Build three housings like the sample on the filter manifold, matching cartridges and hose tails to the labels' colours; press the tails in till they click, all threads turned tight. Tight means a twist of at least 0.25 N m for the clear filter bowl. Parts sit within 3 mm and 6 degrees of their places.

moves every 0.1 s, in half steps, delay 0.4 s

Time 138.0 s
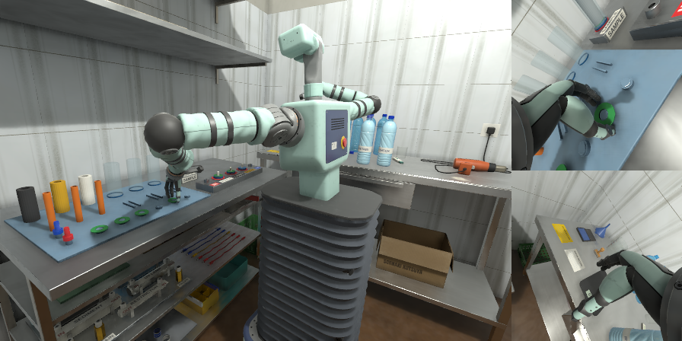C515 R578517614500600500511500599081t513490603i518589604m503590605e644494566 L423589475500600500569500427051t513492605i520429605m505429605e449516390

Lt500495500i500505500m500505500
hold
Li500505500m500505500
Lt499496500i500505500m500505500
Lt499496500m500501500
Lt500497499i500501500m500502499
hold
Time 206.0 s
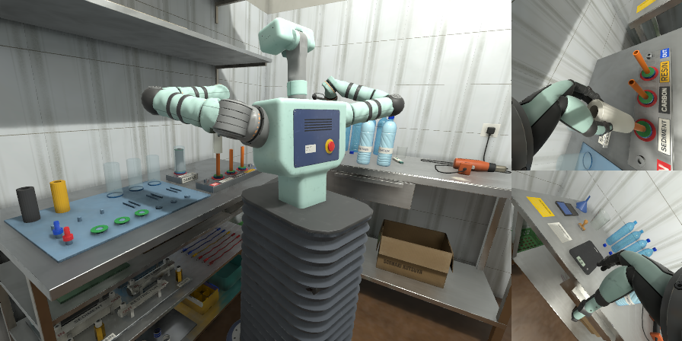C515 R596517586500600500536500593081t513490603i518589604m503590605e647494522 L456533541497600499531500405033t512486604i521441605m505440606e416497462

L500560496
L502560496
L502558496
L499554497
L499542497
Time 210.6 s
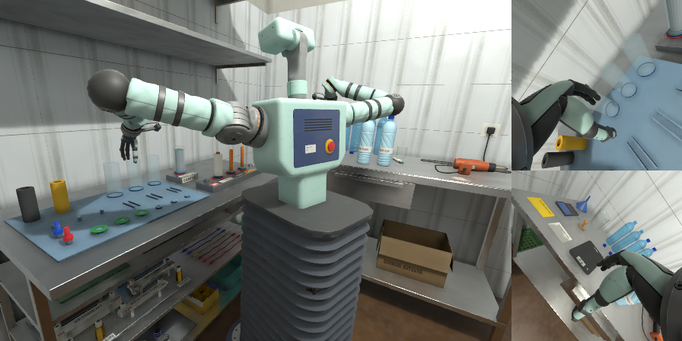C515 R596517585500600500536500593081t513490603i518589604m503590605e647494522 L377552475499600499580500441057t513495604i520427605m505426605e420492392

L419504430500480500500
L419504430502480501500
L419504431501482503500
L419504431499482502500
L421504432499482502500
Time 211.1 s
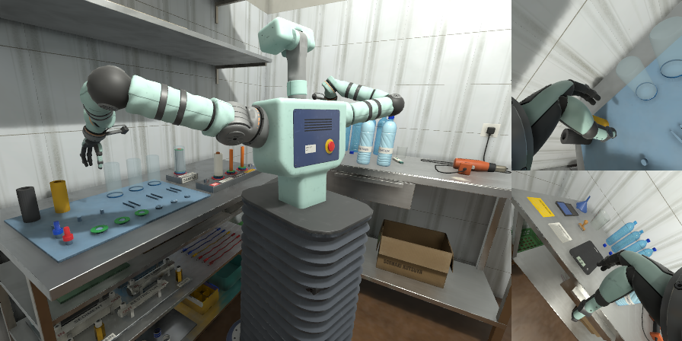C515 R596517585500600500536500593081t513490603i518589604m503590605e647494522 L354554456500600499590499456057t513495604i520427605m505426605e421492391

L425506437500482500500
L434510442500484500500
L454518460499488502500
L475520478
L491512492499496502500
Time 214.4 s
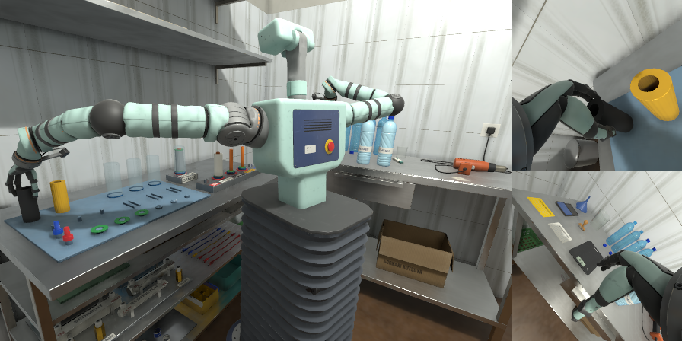C515 R596517585500600500536500593081t513490603i518589604m503590605e647494522 L323571430500600500598500480046t513490604i520432605m505431605e413509402

Lt502479495i499508498m500507497
Lt502472492i499513497m499512497
Lt502474493
Lt502473492i498516496m499514496
Lt501481495i498512497m500511497
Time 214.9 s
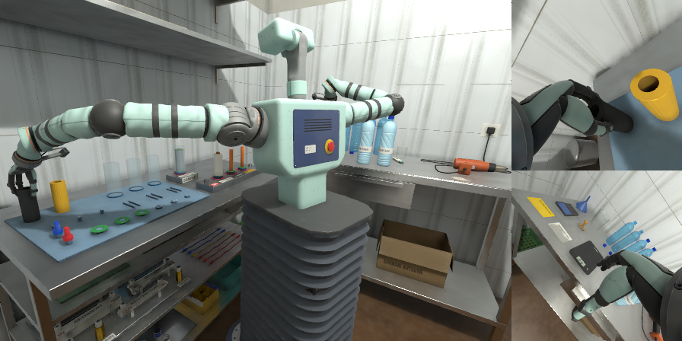C515 R596517585500600500536500593081t513490603i518589604m503590605e647494522 L323571430500600500598500480035t513485605i520438606m505438605e413509402

Li498511498
L503492499m501510497
L502476501
L505452502500502500500
L512426507
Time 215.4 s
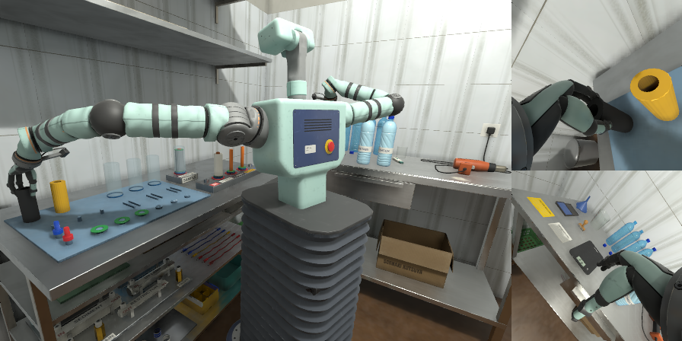C515 R596517585500600500536500593081t513490603i518589604m503590605e647494522 L323571430500600500598500480033t513484604i520439605m504439605e413509402

L520408515500504500500
L527400518500504500500t502478494i498512497m500511497
L531402524500506500500t502475493i498513496m500512496
L541420536500508500500t502473492i498515496m500513496
L553442548501510498500i498514496
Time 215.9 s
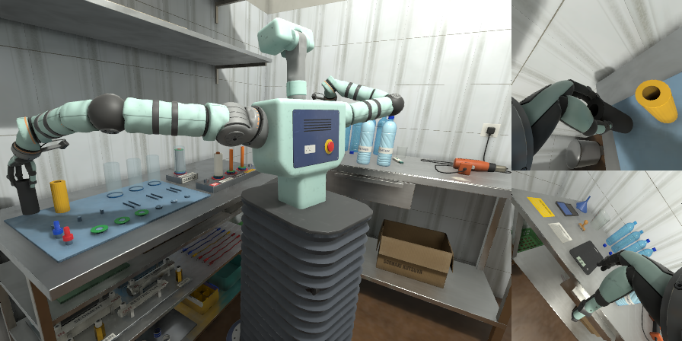C515 R595517585500600500536500593081t513490603i518589604m503590605e647494522 L324559431500600500598500479033t513484604i520439606m505439605e415502399

L568462558501514498500
L579478568501516498500
L583484574500518500500
L585484575501518498500
L585484575501518498500
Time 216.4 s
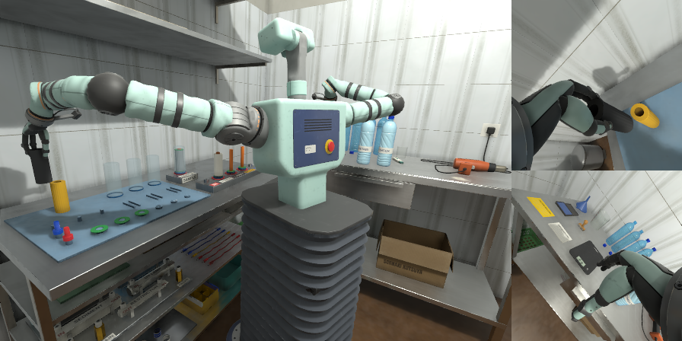C515 R596517585500600500536500593081t513490603i518589604m503590605e647494522 L335539441500600500596500472032t513484604i520440605m505439605e420492393

L585486575501518498500
L585486575501518498500
L585486575503518499500
L585486575503518499500
L585486575501516498500
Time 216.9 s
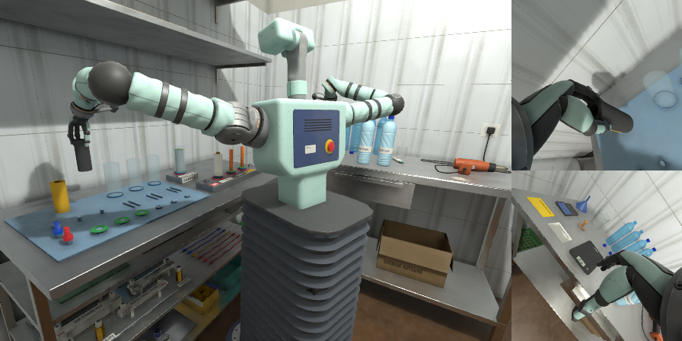C515 R596517585500600500536500593081t513490603i518589604m503590605e647494522 L357535461499600499590500457032t513484604i520440605m505439605e422489391

L585484575501516498500e478510534
L583486574501518498500e477508542
L583484574501518498500e475510552
L584484572501518498500
L584486572501516498500
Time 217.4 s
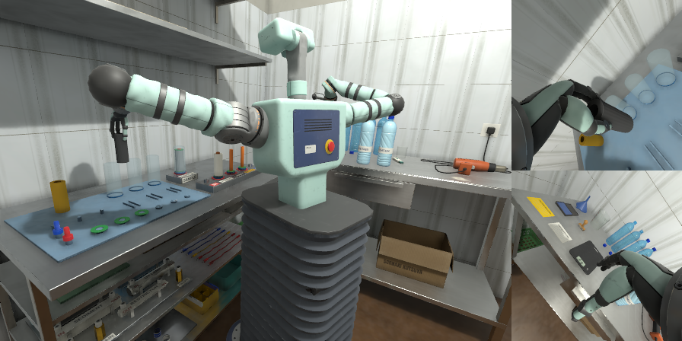C515 R596517585500600500536500593081t513490603i518589604m503590605e647494522 L380532482499600500582501443032t513484604i520440605m505439605e418491397

L584486572501516498500
L582484571500518500500t503472491
L582484571500518500500
L584484572501516498500
L584484572501516498500
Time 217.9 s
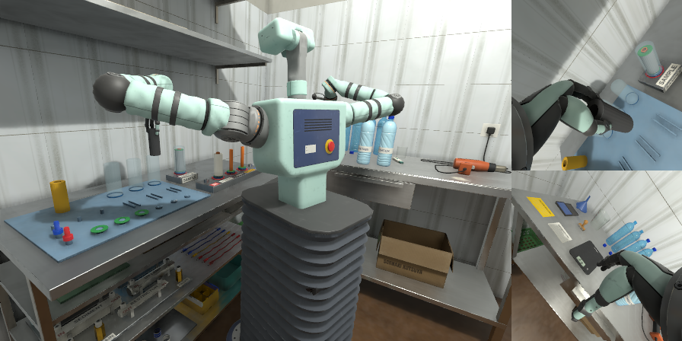C515 R596517585500600500536500593081t513490603i518589604m503590605e647494522 L403528502500600500572500431032t513484604i520440605m505439605e411494414

L582484571502518501500
L582484571502518501500
L582484571501518498500
L582486571501516498500
L583484569503516499500
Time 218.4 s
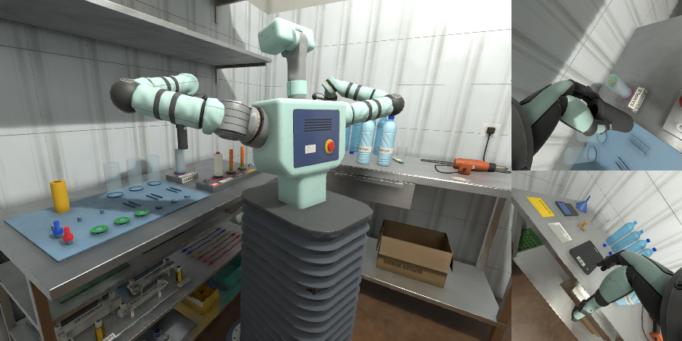C515 R596517585500600500536500593081t513490603i518589604m503590605e647494522 L425525523500600499560499420032t513483604i520439605m505439605e410494439

L581484569503518499500
L581484570502518501500
L579486570502516501500
L575488563503514499500
L567494556501514498500
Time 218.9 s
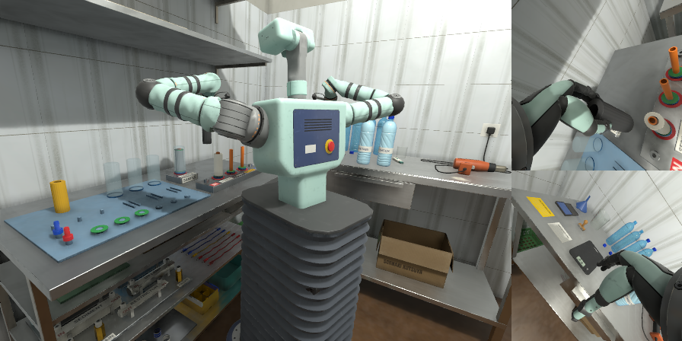C515 R596517586500600500536500593081t513490603i518589604m503590605e647494521 L448521543500600499546499411032t513483604i520439605m505439605e418491464

L546506540501510498500
L523514521503506499500
L508510506t502476493i498513497m500512496
Lt501481496i498511498m500510497
Lt501481495
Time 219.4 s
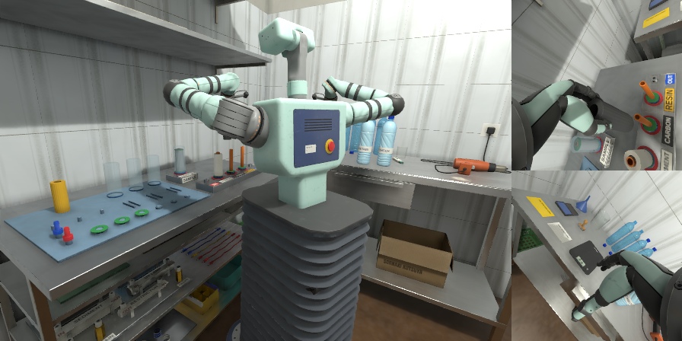C515 R596518586500600500536500593081t513490603i518589604m503590605e647494521 L468519562500600499533499406032t513483604i520439605m505439605e432491482

hold
hold
hold
L498496495
L496496494
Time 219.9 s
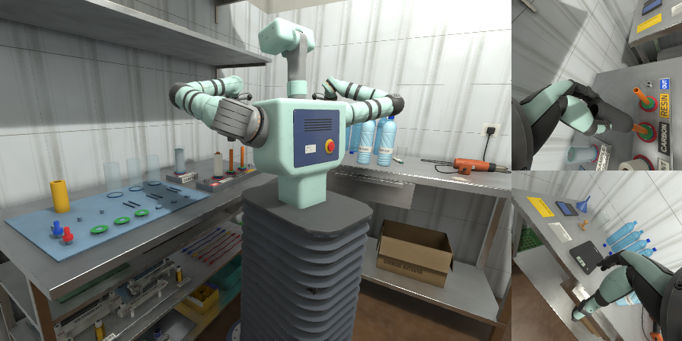C515 R596517585500600500536500593081t513490603i518589604m503590605e647494521 L470521564500600500531500405033t513484604i520439606m505439605e432492483

hold
hold
hold
L500514496
L500532496502500501500
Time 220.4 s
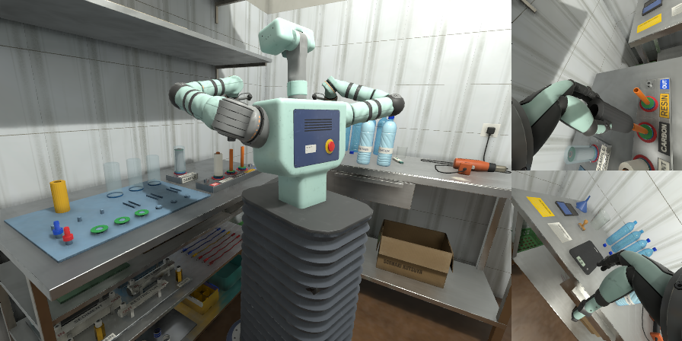C515 R596517586500600500536500593081t513490603i518589604m503590605e647494521 L470521563500600500531500405033t513484604i520439606m505439605e432492483

L499540497e493536501
L499540497
L500532496
L502518496
L502506496
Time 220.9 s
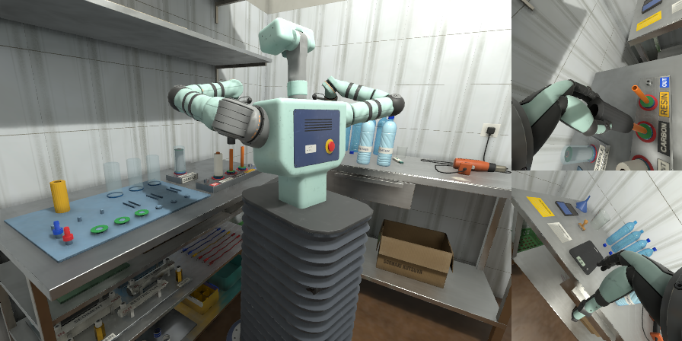C515 R596517586500600500536500593081t513490603i518589604m503590605e647494521 L470527563500600501531501405033t513484604i520439606m505439605e431497483

hold
hold
hold
L499488497
L499482497
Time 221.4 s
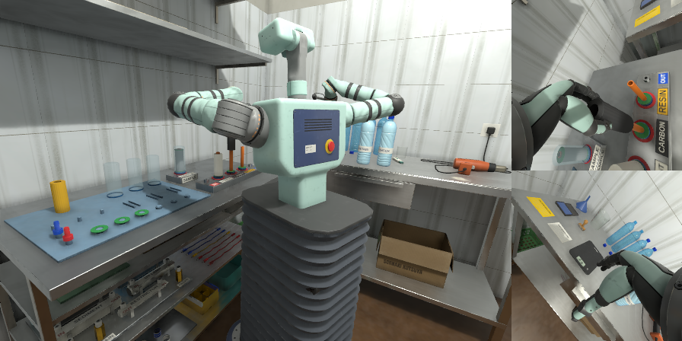C515 R596517586500600500536500593081t513490603i518589604m503590605e647494521 L470533563500600500531501405033t513484604i520439606m505439605e430500483

L500486496
L500492496
hold
hold
L501506498
L501512498
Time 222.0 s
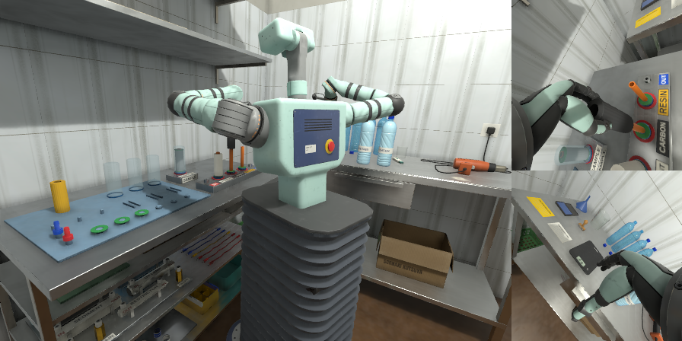C515 R596517586500600500536500593081t513490603i518589604m503590605e647494521 L470531563500600500531501405033t513484604i520439606m505439605e430499483

hold
L500500496
hold
hold
L499514497
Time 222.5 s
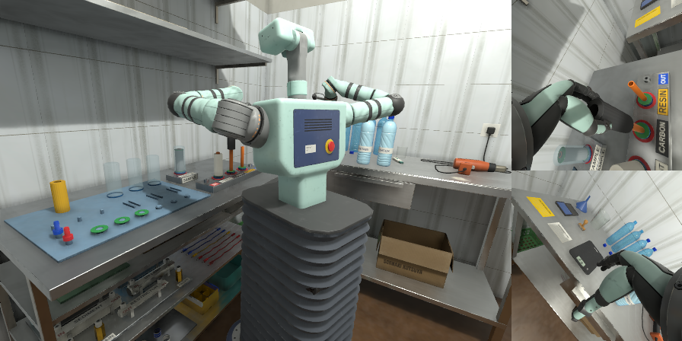C515 R596518586500600500536500593081t513490603i518589604m503590605e647494521 L470533563500600500531500405033t513484604i520439606m505439605e430500483

L499536497
L499550497
L499556497
L500558496
L500560496
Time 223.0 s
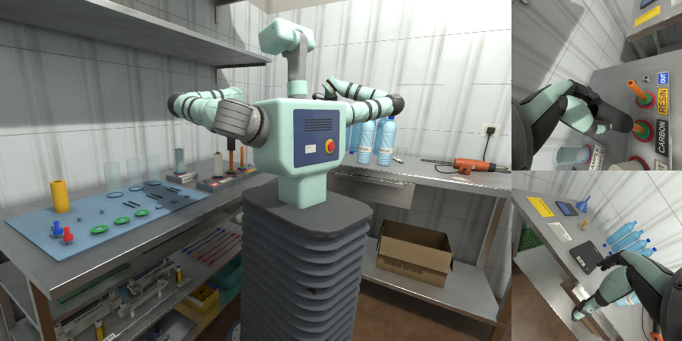C515 R596517586500600500536500593081t513490603i518589604m503590605e647494521 L470536563500600500531501405033t513484604i520439606m505439605e430503483

L502558496
L502554496
L499540497
L499526497
L500512496
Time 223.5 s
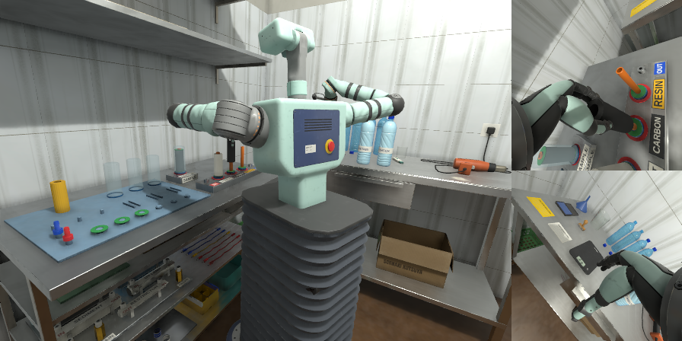C515 R596517586500600500536500593081t513490603i518589604m503590605e647494521 L470552563500600500531500405033t513484604i520439606m505439605e429513483

hold
hold
hold
Lt500490499i499506499m500505499
L499496497500502500500t499500500i500501500m500501500
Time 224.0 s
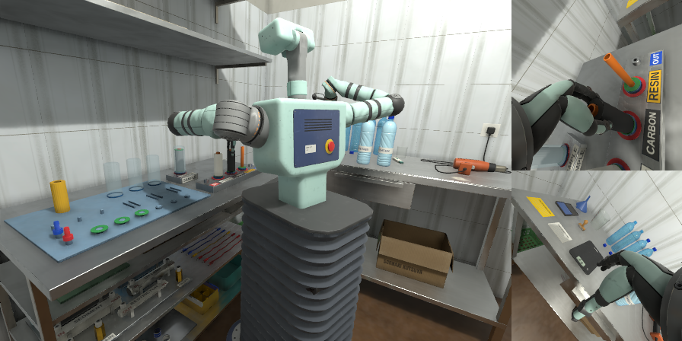C515 R596517586500600500536500593081t513490603i518589604m503590605e647494521 L470561563500600500531501405033t513484604i520439606m505439605e430517482

Lt500501500i500499500m500499500
L499496497500498500500t500501500i500498500m500498500
Lt500501500i500497500m500497500
L501498498500502500500t500502500i500497500m500497500
L501498498500502500500t500507500i500492500m500492500
L500494496t500508500i500490500m500491500
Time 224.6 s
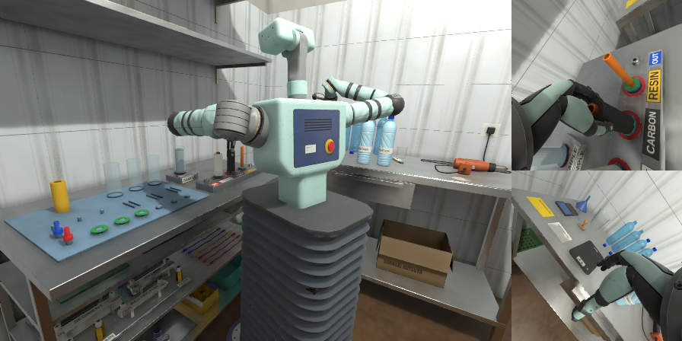C515 R596517586500600500536500593081t513490603i518589604m503590605e647494521 L470561563500600500531500405037t513487605i521438606m505437606e430517482

L500476496502498501500
L499456497
L497444497
L494442493
L477454477500498500500
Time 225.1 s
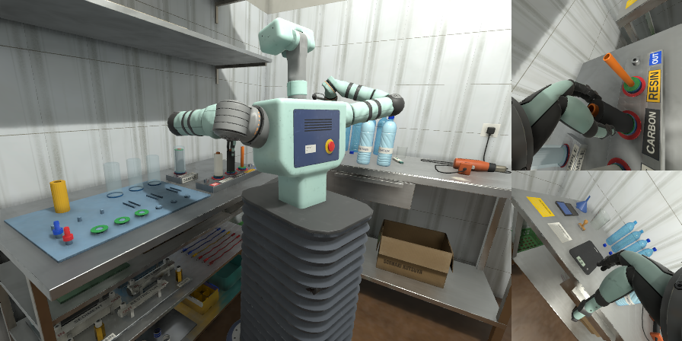C515 R596517586500600500536500593081t513490603i518589604m503590605e647494521 L470559563499600501531501405054t513494605i521427606m505428606e429516482

L458470462500494500500
L437484444500492500500
L421494430498490499500
L417500426498488499500
L416502428500488500500
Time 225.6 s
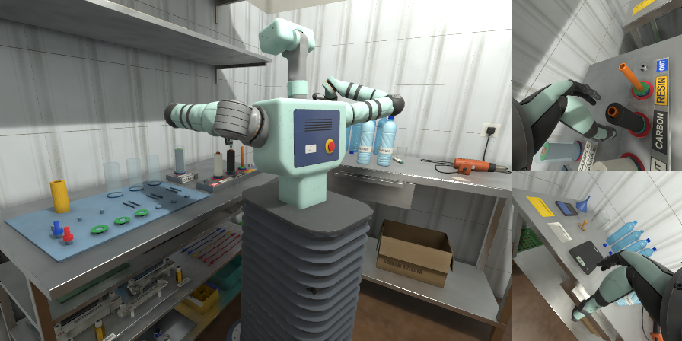C515 R596518586500600500536500593081t513490603i518589604m503590605e647494521 L465547559499600501533501406056t513495605i521426606m505427606e425509478

L416502428500490500500
L415504425498490499500
L415504425498488499500
L414502427499488502500
L414502427499490502500
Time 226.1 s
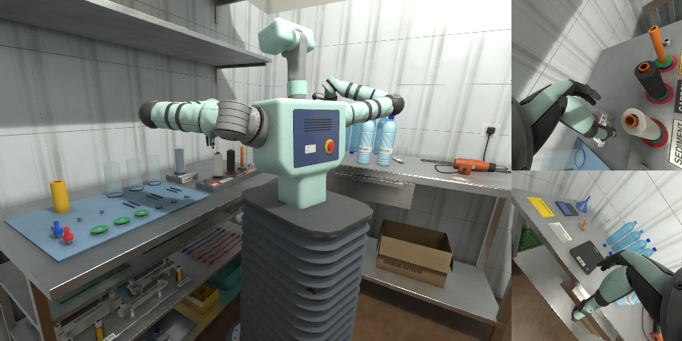C515 R596517585500600500536500593081t513490603i518589604m503590605e647494521 L443547540500600501543501409056t513495605i521426606m505427606e412508455

L417502426498490499500
L416502428498488499500
L416502428500488500500
L416502428499490502500
L417502426499490502500
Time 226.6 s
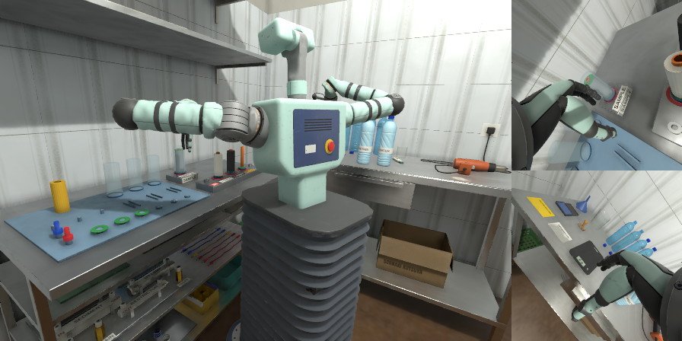C515 R596517585500600500536500593081t513490603i518589604m503590605e647494521 L419549520500600501551501414056t513495605i521426606m505427606e408506429

L417500426500488500500
L416500428500488500500
L416502428498488499500
L418502429498488499500
L418502429499490502500
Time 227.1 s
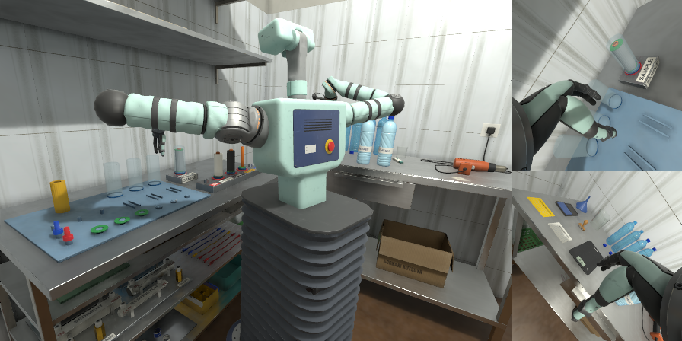C515 R596517585500600500536500593081t513490603i518589604m503590605e647494522 L396550501500600501560501420056t513495605i521426606m505427606e412501407

L417502426499490502500
L417502426500488500500
L418502429500488500500
L418504429499490502500
L418508429499488502500
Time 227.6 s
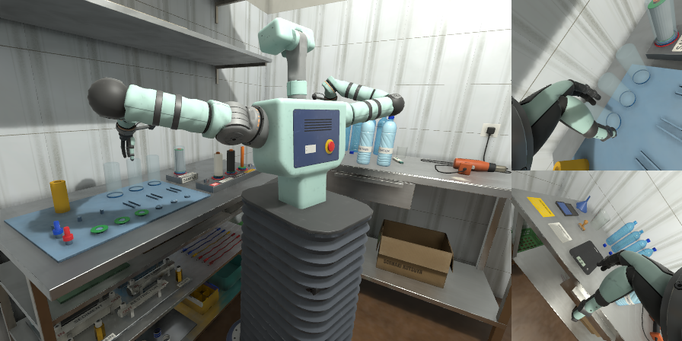C515 R596517585500600500536500593081t513490603i518589604m503590605e647494522 L373551481500600500568500427056t513495605i521426606m505427606e417496396

L418510429499488502500
L420512428499490502500
L425516432499490502500
L432520442499490502500
L452524459500492500500
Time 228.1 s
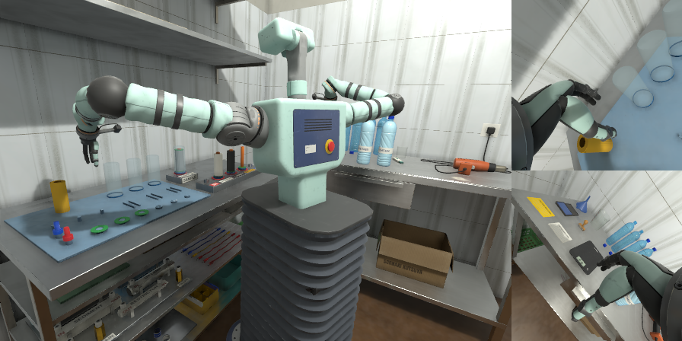C515 R596517585500600500536500593081t513490603i518589604m503590605e647494522 L350554462500600500575500434056t513495605i521426606m505427606e418497395

L474524475
L491512490
L501502498
hold
hold
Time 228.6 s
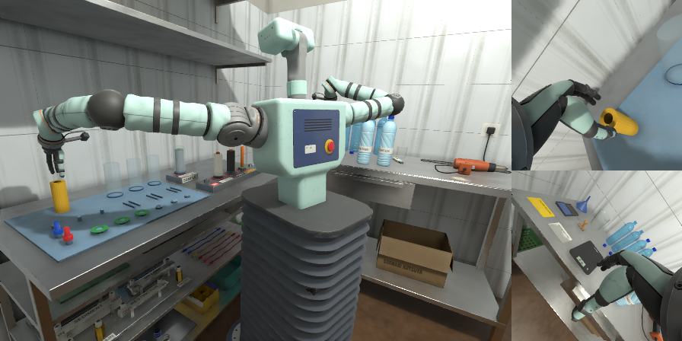C515 R595517585500600500536500593081t513490603i518589604m503590605e647494522 L334560448501600501580500440056t513495605i521426606m505427606e415505398

hold
hold
L502496501
L504496502
hold
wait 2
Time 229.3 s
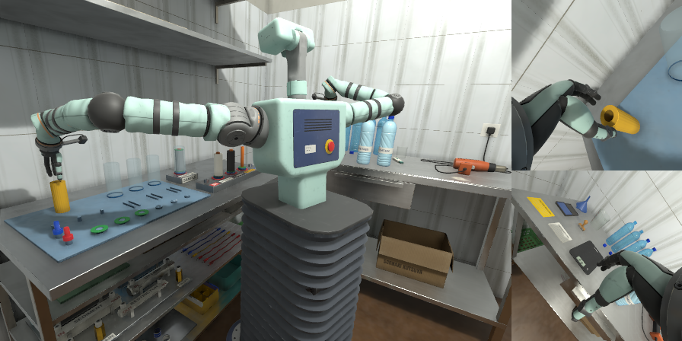C515 R596517585500600500536500593081t513490603i518589604m503590605e647494522 L333561448500600500580500440056t513495605i521426606m505427606e415505399

L503510499
L503526499
L503534499
L500534500e497512507
L501526498
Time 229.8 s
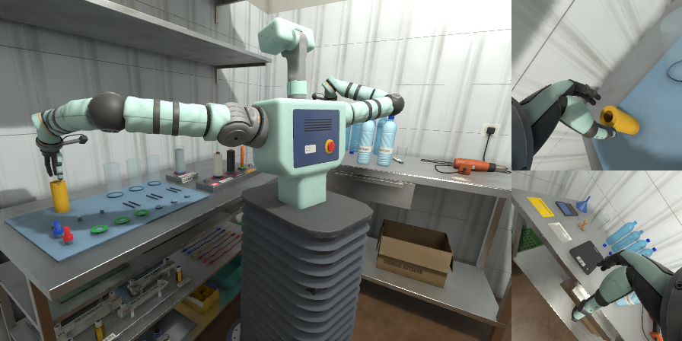C515 R596517585500600500536500593081t513490603i518589604m503590605e647494522 L334562448500600500580500440056t513495605i521426606m505427606e415505399

L503516499
L503508499
hold
hold
hold
